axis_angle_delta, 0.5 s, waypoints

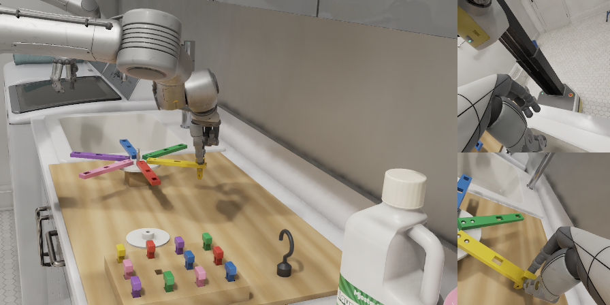R 686 -58 97, 2 2 -100, 57 82 2, 3, tips 16 36 134, 18 61 136, 7 49 68, -11 47 61. L 445 486 186, 0 0 -100, 73 69 0, 38, tips 14 -23 134, 26 -77 136, 7 -77 136, -11 -43 71. Base. Camera 146 -1330 541, 42 86 -30, 90 -42 4

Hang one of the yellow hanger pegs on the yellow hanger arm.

right position: 0.0 -0.1 0.9; rotation: -0.04 0.02 1.00 0.7; gripper: 1.0; thumb: -0.1 -0.6 0.0; index: -0.1 0.7 0.0; middle: 0.0 -0.1 0.1; ring: 0.0 0.0 0.2
left position: 0.0 0.0 0.0; gripper: 3.8; thumb: 0.0 0.0 0.0; index: 0.0 0.0 0.0; middle: 0.0 0.1 0.0; ring: 0.0 0.0 0.0
base: 0.0 0.0 0.0
